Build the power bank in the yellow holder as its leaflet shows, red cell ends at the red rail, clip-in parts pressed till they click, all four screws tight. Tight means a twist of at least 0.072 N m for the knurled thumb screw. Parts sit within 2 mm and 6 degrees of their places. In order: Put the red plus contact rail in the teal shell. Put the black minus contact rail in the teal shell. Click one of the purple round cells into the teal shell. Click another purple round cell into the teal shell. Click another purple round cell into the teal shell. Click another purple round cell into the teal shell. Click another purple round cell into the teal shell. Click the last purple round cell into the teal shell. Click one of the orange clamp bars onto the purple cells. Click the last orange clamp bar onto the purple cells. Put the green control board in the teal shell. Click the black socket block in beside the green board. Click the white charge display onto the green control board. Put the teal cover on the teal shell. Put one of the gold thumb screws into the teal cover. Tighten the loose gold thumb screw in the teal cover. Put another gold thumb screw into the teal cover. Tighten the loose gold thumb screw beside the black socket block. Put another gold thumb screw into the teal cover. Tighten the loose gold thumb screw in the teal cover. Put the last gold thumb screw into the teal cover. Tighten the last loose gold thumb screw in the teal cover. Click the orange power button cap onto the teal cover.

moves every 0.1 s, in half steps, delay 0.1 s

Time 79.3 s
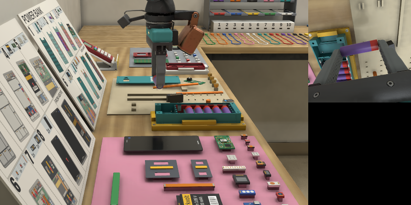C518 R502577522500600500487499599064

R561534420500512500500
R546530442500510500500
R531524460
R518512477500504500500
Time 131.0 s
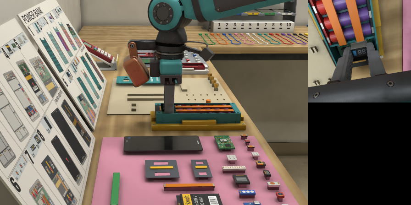C518 R504590506499600500504500400025

R502520498
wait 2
R502514498
R502508498
R502502498
R502498498
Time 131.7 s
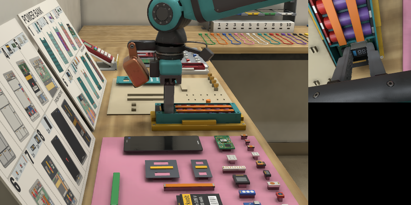C518 R504590506500600500504500400025

hold
R502498498500500500510
R502498498500500500507
hold
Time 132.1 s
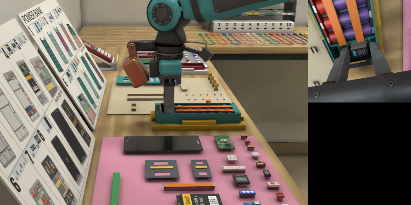C518 R504590506500600500504500400032

hold
hold
hold
R500484500
R500468502
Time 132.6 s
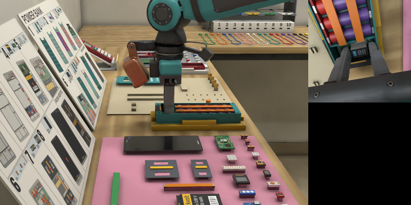C518 R504589506500600500504500400032

R500440512
R497418526500500500540
R494414556500500500540
R489424584500500500540
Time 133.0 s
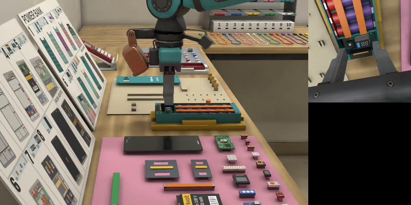C518 R504578511500600500504500400077

R484450613500500500526
R481476633
R481496645
R480506649
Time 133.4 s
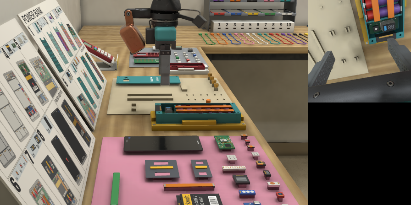C518 R501574528500600499504499400092

R480510651
R480510651
R478510651502498500500
R478510651
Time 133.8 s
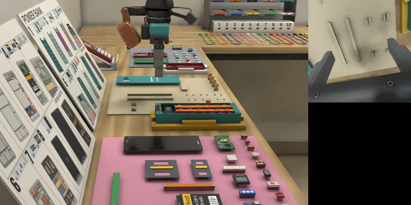C518 R497576552500600499504499400092

R480512651
R480512649
R479518647
R480524641
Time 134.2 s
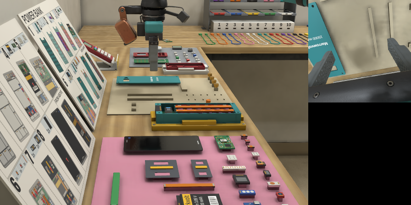C518 R493579578500600500505500400092

R482534623
R487540602
R493538572
R496530548
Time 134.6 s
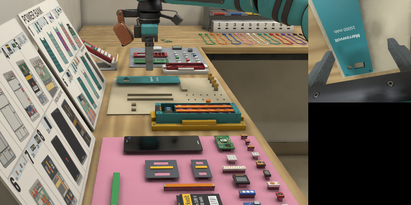C518 R491584592500600500505500400092

R499518526
R499506512
hold
hold
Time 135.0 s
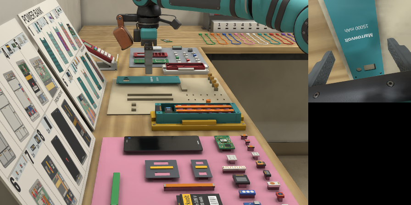C518 R491587596500600500505500400092

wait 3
R502502496
R502510494
R502522494
R502534496
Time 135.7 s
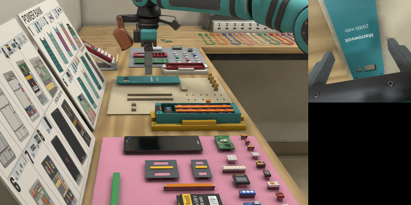C518 R491588596500600500505500400092

R500538498
R502538498
R502524498
R502512498
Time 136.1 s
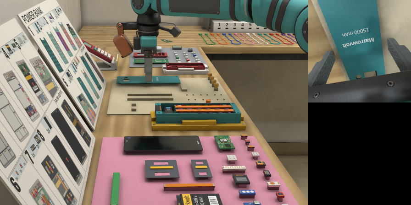C518 R491594596500600500505500400092

hold
hold
R500498498500500500460
R502496498500500500460
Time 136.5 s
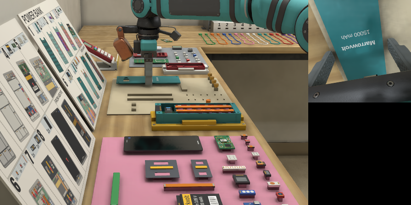C518 R491595596500600500505500400092

R502496498500500500460
R502496498500500500490
R502496498500500500490
R500496498500500500490
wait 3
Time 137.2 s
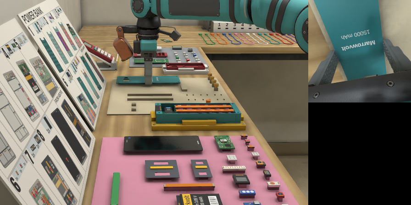C518 R491595596500600500505500400077

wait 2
R502484496
R502468496
R504442494
R507420488
R511406470
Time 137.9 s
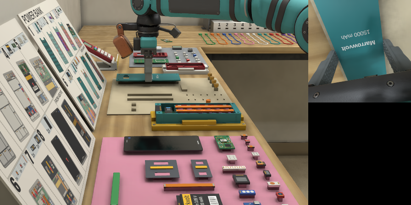C518 R491591595500600500505500400077

R518402449
R528418419
R537440396
R544470378
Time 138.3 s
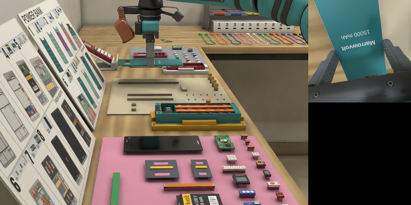C518 R494578588500600500505500400077

R548488366
R550500360
R553506358
R551508356
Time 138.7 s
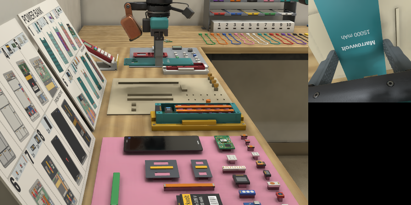C518 R500576568500600500505500400077

R551508356
R551508358
R551506358
R553506358
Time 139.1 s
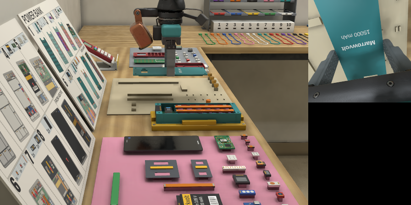C518 R508578547500600500505500400077

R551508358500502500500
R550514360
R548520366
R543528384
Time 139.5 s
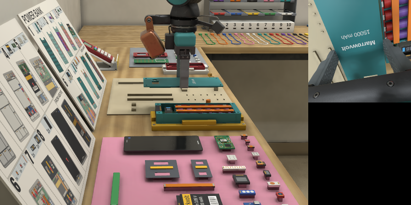C518 R515580526500600501504501400077

R536532403
R525530429
R518524451
hold
